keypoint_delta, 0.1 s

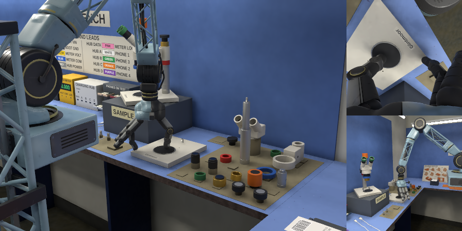R -95 551 1464, -2 100 0, -100 -2 -8, 95, tips 0 -61 176, 30 125 157, 0 58 178, -30 125 157. Base. Camera 599, 0 29 96, 100 2 0

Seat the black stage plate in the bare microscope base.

R500487501495501500504500500t500501500i500500500m500500500r500500500
